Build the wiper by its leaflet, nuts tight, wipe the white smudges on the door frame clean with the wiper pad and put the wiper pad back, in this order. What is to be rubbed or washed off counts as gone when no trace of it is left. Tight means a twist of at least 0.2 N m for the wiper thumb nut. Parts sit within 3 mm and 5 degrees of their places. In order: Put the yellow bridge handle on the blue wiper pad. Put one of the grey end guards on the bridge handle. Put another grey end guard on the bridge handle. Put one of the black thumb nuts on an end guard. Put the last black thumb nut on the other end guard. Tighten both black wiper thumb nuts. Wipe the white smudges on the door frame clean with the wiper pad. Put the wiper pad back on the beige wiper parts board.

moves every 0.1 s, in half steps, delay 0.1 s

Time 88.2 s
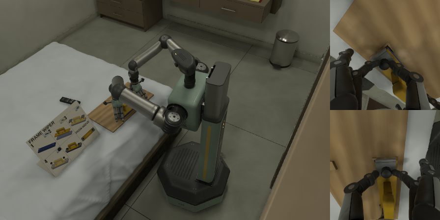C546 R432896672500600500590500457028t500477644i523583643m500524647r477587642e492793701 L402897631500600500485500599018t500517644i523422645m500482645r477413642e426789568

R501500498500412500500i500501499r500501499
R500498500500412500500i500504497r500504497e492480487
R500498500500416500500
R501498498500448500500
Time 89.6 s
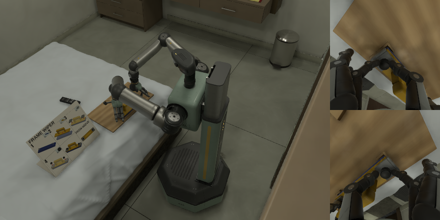C546 R432897671500600500596500529028t500476644i523594636m500522646r477594636e492789699 L402897631500600499485500599020t500519644i523422645m500481646r477414642e426789568

R501498498500502500500t500504500m500495500
Rt500501500m500499500 Lt500501500m500500499r500501501
R501500498500502500500t500509497i500499501m500487495r500501499 L503500500501498498500t500502500m500498500r500502502
R501500498500508500500t500517493i500496503m500474488r500496503 L503498500t500502499r500502501
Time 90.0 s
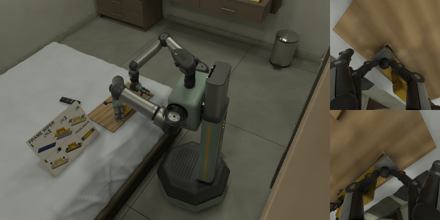C546 R433896671500600500596500528023t500478645i523602629m500519647r477602630e492789699 L402897632500600499484501599024t500521644i523422645m500479646r477413641e426790568

R501498498500538500500t500514495i500493506m500479491r500493506 Lr500499500
R503498500500564500500t500511496i500494505m500482493r500494505 Lr500498499
R503498500499550502500t500513495i500494505m500479491r500494505 Lt500501500i500493497r500494496
Rt500516494i500494505m500476489r500494505 Lt500502501i500484491r500489493
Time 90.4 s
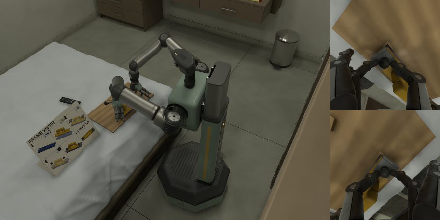C546 R433897671500600500600500498021t500479645i523596635m500518646r477596635e493791700 L403897632500600500483500599026t500522643i523422645m500478646r477413641e426790568

Rt500519492i500494504m500473487r500494504 Lt500502501i500483491m500499500r500493495
Rt500521491i500495503m500470485 Lt500502501i500485490r500488491
Ri500496502r500496502 Lt500502501i500489492m500499501
Ri500495503r500495503 Li500493494r500493494
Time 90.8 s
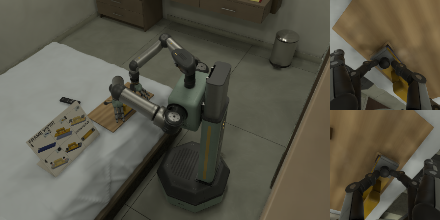C546 R433897671499600499600501495020t500479644i523589640m500517646r477589640e493791701 L403897632500600500483500599029t500524644i523404635m500477646r477404635e426790568

Ri500494503r500494503 Li500495496r500496496
Ri500494503r500494503 Lr500497497
R502498501501506498500 Li500497497m500499500r500496496
R503498502501540498500i500495502m500471486r500496502 Li500499499r500496496
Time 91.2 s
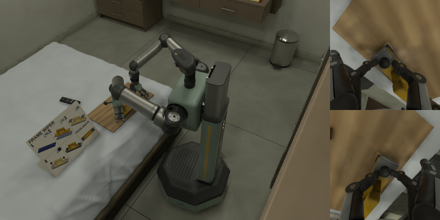C546 R433897671499600499600501494020t500479644i523583643m500517646r477583643e492791700 L403897632500600500483500599030t500525645i523399630m500477647r477401633e426790568

R502498504502568501500i500495502r500496502e500510503 Li500499499
R504498505502552501500 Li500498498
R503498502500520500500
Rt500519492m500473487r500498501
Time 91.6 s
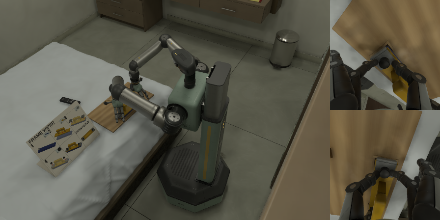C546 R433897671499600500592501461019t500480644i523578645m500517646r477579645e493793701 L403897632500600500483500599031t500525645i523399631m500477647r477402633e426790568

Lr500496496
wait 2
Rt500514496m500484494
Rt500500502i500499500m500495500r500499500 Lr500496496
Rt500473507i500497501m500525506r500498500
Rt500453503m500542505r500497501
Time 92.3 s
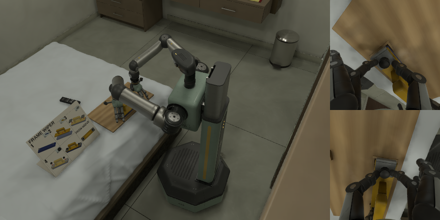C546 R433896671499600500592501461024t500477646i523576645m500519648r477576646e493792701 L403897632500600500483500599031t500525645i523399631m500477647r477402633e426790568

Rt500449500i500498502m500545502
Rt500462495i500498501m500535498 Lr500496496
Rt500481495m500522495
Rt500489496m500514496 Lr500494494
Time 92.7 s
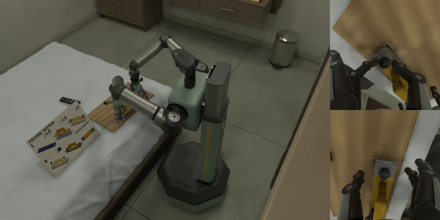C546 R433897672500600500592500460113t500431648i523574647m500562650r477575646e493793701 L403897632500600500483500599031t500525645i523399631m500476647r477402633e426790568

Rm500510497
Rt500497498 Lt500503500m500498500
Lm500497500r500496496
hold
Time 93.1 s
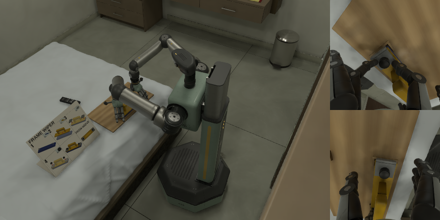C546 R433897671500600500592500461126t500424645i523574647m500573647r477574646e493793701 L403897632500600500483500599032t500526645i523399631m500476647r477401632e426790568

hold
R500486497t500503500i500496500m500497500r500496500 Lm500498500
R499466494500502500500t500507500i500493500m500493500r500493500
R496460492t500510500i500490500m500490500r500490500 L501484498r500496496
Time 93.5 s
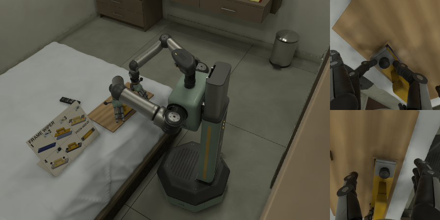C546 R433895671500600500592500460126t500426645i523571647m500572647r477572647e493791701 L403897632500600500483500599036t500528645i523399631m500474646r477402633e426790568

R494472488500504500500t500511500i500490500m500490500r500490500 L501460498
R491482484500506500500t500509500i500489500m500490500r500489500 L501442498m500501500
R491486484500506500500t500508500i500489500m500489500r500489500 L501436498
R490486486500506500500t500506500i500489500m500489500r500489500 L500438497r500496496
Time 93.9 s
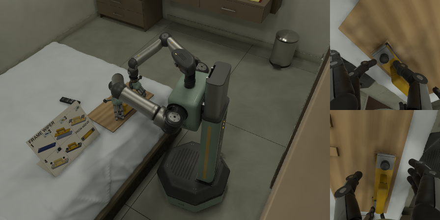C546 R431889669499600499590500457101t500439645i523557647m500558647r477557647e492789700 L403886632500600500483500599037t500528645i523399631m500473646r477402633e427783566

R490486486500506500500t500506500i500489500m500489500r500489500 L500438497
R491486484501506498500t500507500i500489500m500489500r500489500 L517450483493514503500
R491486484501506498500t500508500i500488500m500489500r500489500 L548472456483540503500r500494494
R491484484500506500500t500509500i500488500m500489500r500488500 L570486439474556502500
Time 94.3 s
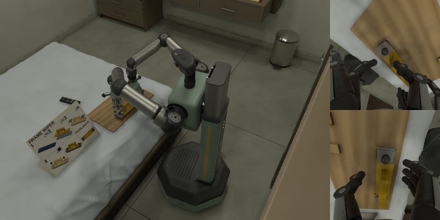C546 R429887666500600500588500453084t500445645i523545647m500546647r477546647e490788697 L405877629499600497491503600036t500528645i523399631m500474646r477402633e430774564

R491484484500506500500t500509500i500488500m500489500r500488500 L575488435472560502500
R490486486500506500500t500510500i500490500m500488500r500488500 L576488436472558502500r500496496
R490486486500506500500t500510500i500495500m500495500r500495500 L576488436473558500500
R491486484500506500500t500510500i500496500m500495500r500495500 L578488437474558499500
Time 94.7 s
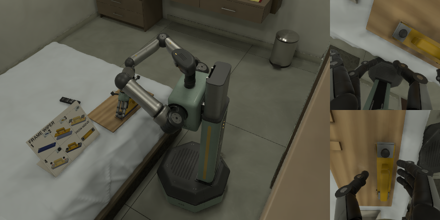C546 R426883663500600499586499449059t500456646i523532647m500532647r477532647e488787695 L423874613490597476539526588036t500528645i523399631m500474646r477401633e438764566

R491486484502506501500t500510500 L578488437473556500500
R490486486502506501500t500510500 L578488435473554500500
R490486486500508500500t500506499i500496499m500495499r500496499 L576488433471554499500r500496496
R491486484500506500500t500501500i500499500m500499500r500500499e489492485 L573490431471552499500
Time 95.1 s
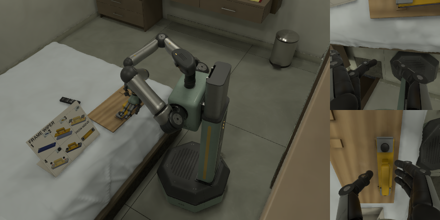C546 R424881660500600500584500445048t500465646i523530647m500530647r477530647e486786692 L437872601478591465568540562036t500528645i523399631m500474646r477402633e448756569

R491486484500506500500t500503500e491482481 L571490430473552500500
R491486484500506500500i500501500m500501500r500502500e491484481 L569492426472552502500
R490490486500506500500t500503500e491490484 L565492421472550502500r500496496
R492498490500504500500e492494487 L546494437477538501500e527498524
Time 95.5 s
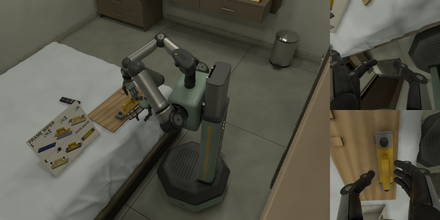C546 R422878657500600499581499441044t500468645i523529647m500529647r477529646e484783689 L452870585461582459584550522036t500528645i523399631m500474646r477402633e458752574

R497510493 L521496471490518500500e506504512
R500514497 L506500492
Lr500496496
hold
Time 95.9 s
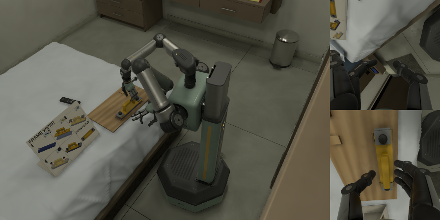C546 R421880656501600499580499440043t500469645i523529646m500529647r477530646e483783688 L456869579455579459585552507036t500528645i523399631m500474646r477402633e459752576

hold
hold
Lr500496496
R501500498
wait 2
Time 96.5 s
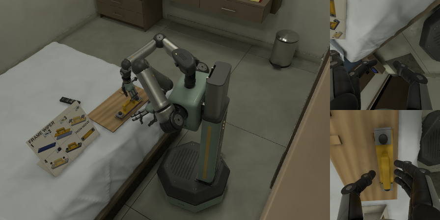C546 R422881656500600499580499440043t500469645i523529646m500529647r477530646e483783688 L456869579456579458585552507036t500528645i523399631m500474646r477403634e459752576

R502512497t500504499i500497500m500496500r500497500
R502526497t500503499i500499500m500499500r500499500 Lr500496496
R502532497499500502500t500510497i500495499m500495499r500496499
R501528496t500503500i500498500m500498500r500499500
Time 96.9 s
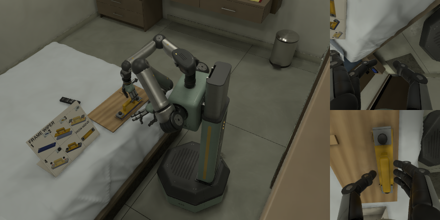C546 R422885656500600499580499440037t500472644i523527646m500527647r477528646e482786689 L456869579456579458585552507036t500528645i523399631m500474646r477403634e459752576

R502518497t500504500i500496500m500495500r500496500
R501508498t500503501i500496500m500496500r500497501 Lr500496497
R501502498i500496500m500495500r500496501
Rt500504500i500496500m500495500r500496500
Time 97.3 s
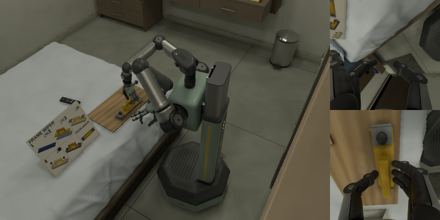C546 R422888656500600499580500440028t500477645i523523646m500522646r477524647e482788689 L456869579456579458585552507036t500528645i523399631m500474646r477402633e459752576

Rt500504500i500496500m500495500r500495500 Lr500496496
Rt500504500i500496500m500495500r500495500
Rt500499500i500496500m500501500r500495500 Lr500496497
Ri500499500m500501500r500495500
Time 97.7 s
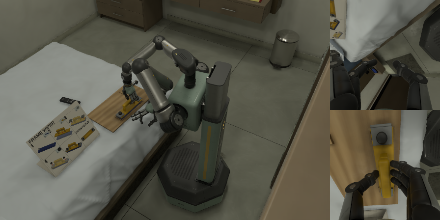C546 R422888656500600499580500440023t500478645i523519646m500519647r477520647e482788689 L456869579456579458585552507036t500528645i523399631m500474646r477401632e459752576

Rt500502500m500498500r500499500
R500496500t500513496i500496498m500493498r500496498 Lr500499499
R500488500t500522492i500490497m500488497r500491497
R500474500t500526488i500487496m500486495r500487495
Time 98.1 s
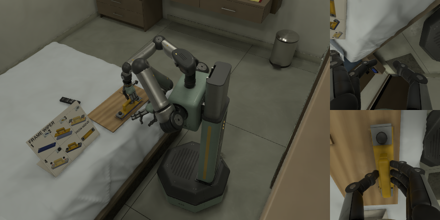C546 R422888656500600499580499440021t500480645i523519646m500519647r477519647e482788689 L456869579456579458585552507036t500528645i523399631m500474646r477397629e459752576

R501452498t500524489i500487496
R501436498t500524489i500486495m500485494r500486495
R501430498501500498500
R500430500e509458484
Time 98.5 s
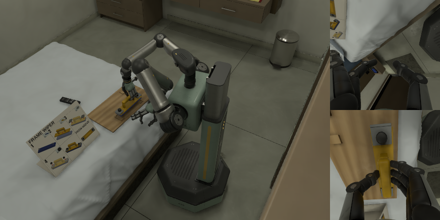C546 R422876656500600499580499440020t500481644i523518646m500518647r477519647e484782689 L456869579456579458585552507036t500528645i523399631m500474646r477398629e459752576

R498418499e516438477
R499410502e519436477
R500438500e512462486
R501478498e502490494
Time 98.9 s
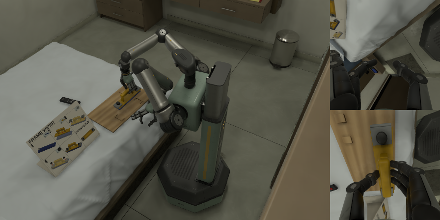C546 R422860656500600499580500440020t500481644i523518646m500518647r477518647e488770685 L456869579456579458585552507036t500528645i523399631m500474646r477398629e459752576

hold
hold
hold
hold
R501496498 L501498498
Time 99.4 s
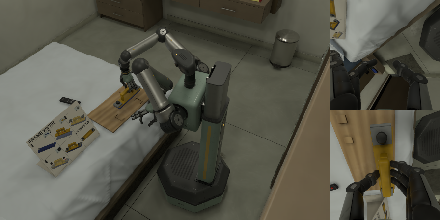C546 R421860656500600499580499440020t500481644i523518646m500518647r477518647e488770685 L456869579456579458585552507036t500528645i523399631m500474646r477398629e459752576

R501490498e498494499 L501492498e500496503
R501480498e498484499 L501482498e500486503
R501470498e500476500 L501474498e499476502
R503464500e498468499 L501468498e499470502
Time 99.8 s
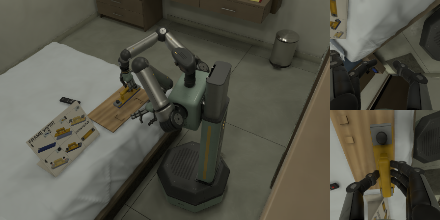C546 R421856656500600499580499440020t500481644i523518646m500518647r477518647e488767685 L456865579456579458585552507036t500528645i523399631m500474646r477398629e459748576

R501458498e498462499 L501460498e499464502
R502450497e498458499 L501452498e498456499
R502444497e500454497 L501446498e499452494
R501442498e500452497 L502444497e500452493
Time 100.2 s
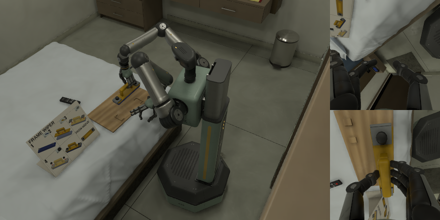C546 R422847656500600499580499440020t500481644i523518646m500518647r477519647e488757684 L456856579456579458585552507036t500528645i523399631m500474646r477398629e459739575

R501448498e500456497 L502452497e500456500
R501452498e498458499 L501456498e499458502
R501454498e498458499 L501456498e499458502
R501454498e498458499 L501454498e499458502
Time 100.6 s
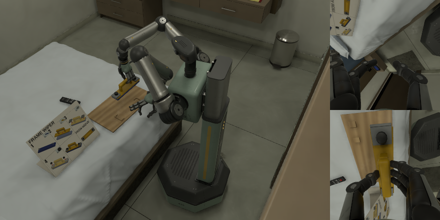C546 R421836656500600499580499440020t500481644i523518646m500518647r477518647e488747684 L456846579456579458585552507036t500528645i523399631m500474646r477398629e459729574

R502454497e498458499 L501454498e499458502
R502452497e498456499 L503454500e499458502
R501450498e498456499 L501454498e499458502
R501452498e498456499 L502454497e499458502
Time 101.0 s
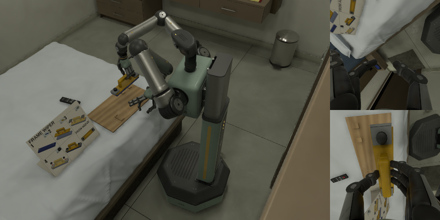C546 R421827656500600499580499440020t500481644i523518646m500518647r477519647e488737684 L456836579456579458585552507036t500528645i523399631m500474646r477398629e459719574

R501452498e498456499 L502454497e500458500
R502454497e498458499 L501458498e500460503
R502454497e498460499 L501458498e499460502
R501452498e498458499 L501454498e500458500
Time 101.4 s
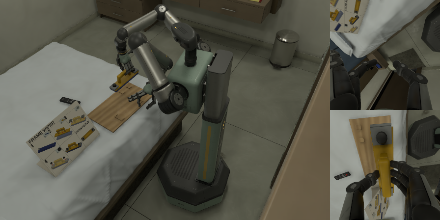C546 R421817656501600499580499440020t500481644i523518646m500518647r477518647e488728684 L456826579456579458585552507036t500528645i523399631m500474646r477398629e459709575

R501452498e498458499 L502454497e500458500
R502452497e498458499 L502456497e499458502
R502454497e498458499 L501458498e498460503
R501454498e498456499 L501454498e499458502
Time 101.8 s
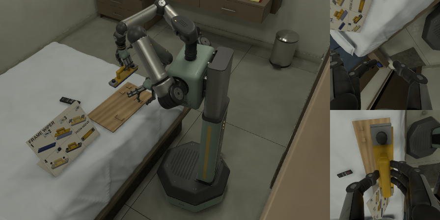C546 R421808656500600499580499440020t500481644i523518646m500518647r477518647e488718684 L456817579456579458585552507036t500528645i523399631m500474646r477398629e459700575

R501454498e498456499 L501454498e499458502
R502450497e498456499 L502454497e500458500
R502452497e498458499 L502454497e500458500
R501452498e498458499 L501454498e500458500
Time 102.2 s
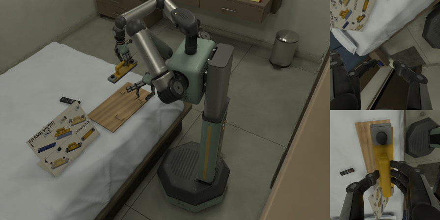C546 R421798656500600499580499440020t500481644i523518646m500518647r477518647e488708684 L456807579456579458585552507036t500528645i523399631m500474646r477398629e460690575

R501454498e498460499 L501458498e499460502
R501458498e498460499 L501462498e497464505
R502466497e496464499 L502468497e496468509
R502476497e496474499 L502476497e497476508
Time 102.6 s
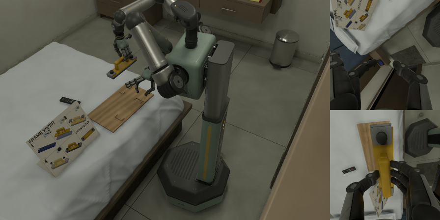C546 R421789656501600499580499440020t500481644i523518646m500518647r477519647e488700684 L456798579456579458585552507036t500528645i523399631m500474646r477398629e459681575

R502484497e497488500 L501486498e499488504
Re498498499
R501492498 L502496497
hold
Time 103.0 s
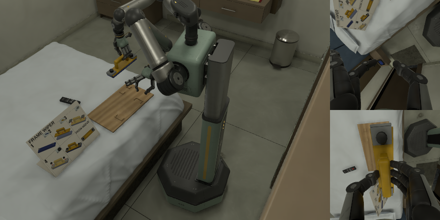C546 R421788656501600499580499440020t500481644i523518646m500518647r477519647e488698685 L456797579456579458585552507036t500528645i523399631m500474646r477398629e459680576

hold
hold
hold
L501498498e480514501
Le461528500
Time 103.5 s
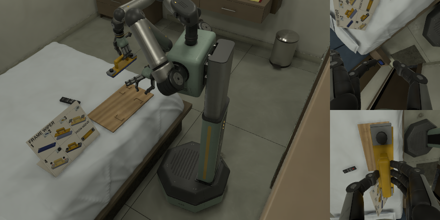C546 R421788656501600499580499440020t500481644i523518646m500518647r477518647e488698685 L456797579455579458585552507036t500528645i523399631m500474646r477398629e458681576

Le460532499
hold
hold
hold
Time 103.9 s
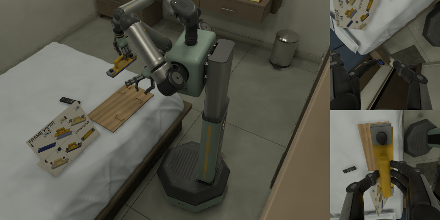C546 R421788656501600499580499440020t500481644i523518646m500518647r477518647e488698685 L456797579456579458585551507036t500528645i523399631m500474646r477398629e453685576

R504496498
B500501503
B500502508
B500503515
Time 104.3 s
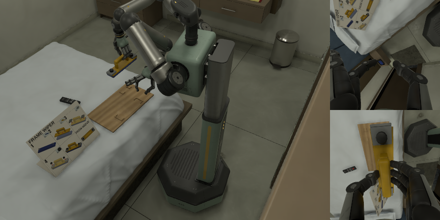C546 R421788656500600499581499441020t500481644i523518646m500518647r477518647e487698684 L456797578456579458585552508036t500528645i523399631m500474646r477398629e453684574

B500504521
B501506526
B501507532
B500508538
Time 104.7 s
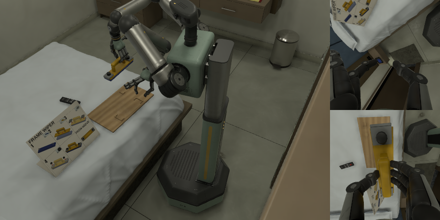C546 R415788645501600499584499446020t500481644i523518646m500518647r477518647e477698677 L455797571459579455585552514036t500528645i523399631m500474646r477398629e452684566

B500509543
L502498497 B501510549
B501511553
B500512559
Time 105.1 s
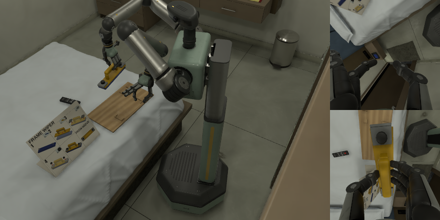C546 R404788624501600499591499458020t500481644i523518646m500518647r477518647e461698663 L454797556465579450582552525036t500528645i523399631m500474646r477398629e452684549

B500513562
B500514566
B500515570
B500515573
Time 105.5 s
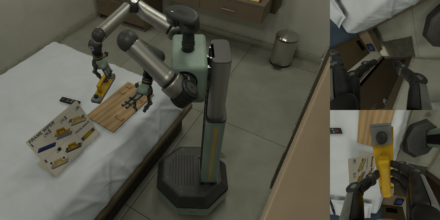C546 R395788592501600500597499477020t500481644i523518646m500518647r477518647e443698641 L457797534476579444576552540036t500528645i523399631m500474646r477398629e456684527

B501516577
Rt500523490m500485494r500485494 B501517579
B500517581
B500517582
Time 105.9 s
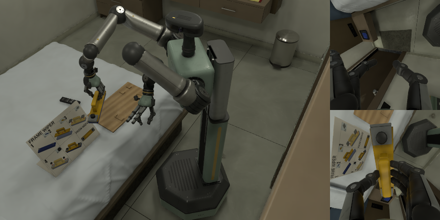C546 R392788551501600500600499500020t500481644i523518646m500518647r477518646e427698609 L466797509489579440564552557036t500528645i523399631m500474646r477398629e467684502

B500518584
B500518585
B500518586
B500518586
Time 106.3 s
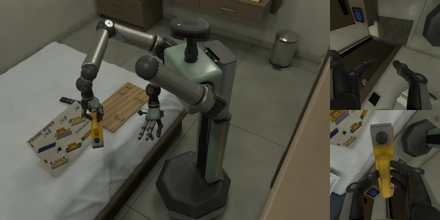C546 R400788508501600500597499525020t500480644i523518646m500518647r477518646e419698572 L482797486505579439548552571036t500528645i523399631m500474646r477398629e485684479

B500518586
B501518584
B501517583
B500517581
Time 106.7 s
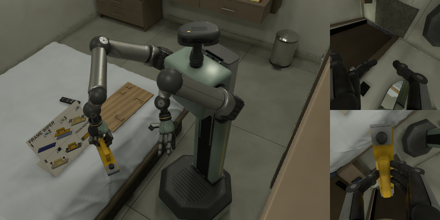C546 R419788467501600500587499549020t500480644i523518646m500518647r477518646e420698534 L503797467520579443528552581036t500528645i523399631m500474646r477398629e508684461

B500517578
B500516577
B500515574
B500514570
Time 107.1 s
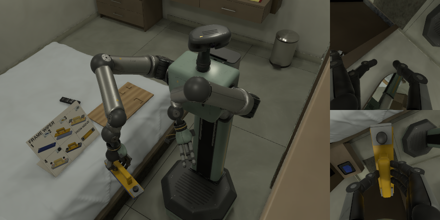C546 R445788435501600501573499569020t500480644i523518646m500518647r477518646e430698501 L527797455533579449508552585036t500528645i523399631m500474646r477398629e533684451

B501514566
B501513563
B500512558
B500512554
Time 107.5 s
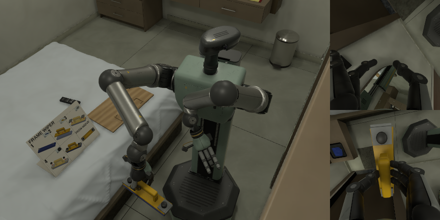C546 R472788413501600501558499582020t500480645i523518646m500518647r477518646e444698477 L548797449543579457491552585036t500528645i523399631m500474646r477398629e554684446

B501511548
B501509544
B500507538
B500507532
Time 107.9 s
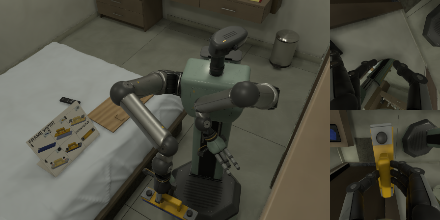C546 R494788401500600501546499589020t500480645i523518646m500518647r477518646e456698461 L565797448548579463479552583036t500528645i523399631m500474646r477398629e570684446

B500506527
B500504521
B500503515
B500502508
